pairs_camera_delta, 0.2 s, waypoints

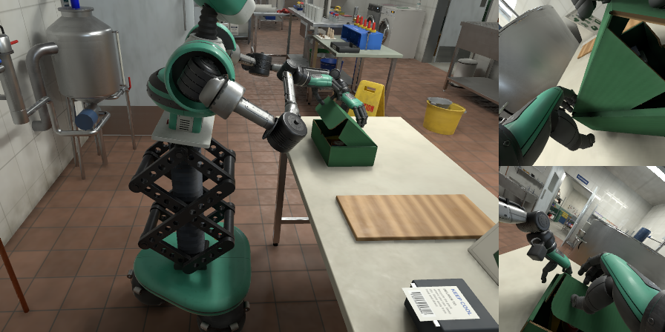R 311 -263 1380, 44 69 57, 89 -44 -14, 33, tips 15 18 124, 21 75 125, 4 58 116, -12 75 122, -27 77 110. L 427 -171 1494, 8 94 33, -56 -23 80, 62, tips 15 -9 124, 19 -88 125, 4 -84 125, -12 -85 121, -27 -87 109. Base. Camera 1402, 3 -87 -49

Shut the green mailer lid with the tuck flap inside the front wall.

R: position x=-5 y=+28 z=+13 rotation rx=+0.8 ry=+1.5 rz=-2.7 grip=+12 thumb thumb_x=+0 thumb_y=+1 thumb_z=+0 index index_x=+0 index_y=-1 index_z=+1 middle middle_x=+0 middle_y=+26 middle_z=+11 ring ring_x=+0 ring_y=+0 ring_z=+0 little little_x=+0 little_y=+0 little_z=+0 | L: position x=-1 y=+1 z=-1 rotation rx=-0.2 ry=+0.7 rz=+0.4 grip=-2 thumb thumb_x=+0 thumb_y=+0 thumb_z=+0 index index_x=+3 index_y=+5 index_z=+1 middle middle_x=+0 middle_y=+0 middle_z=+0 ring ring_x=+0 ring_y=+0 ring_z=+0 little little_x=+0 little_y=+0 little_z=+0 | base forward=+0 left=+0 turn_left=+0.0
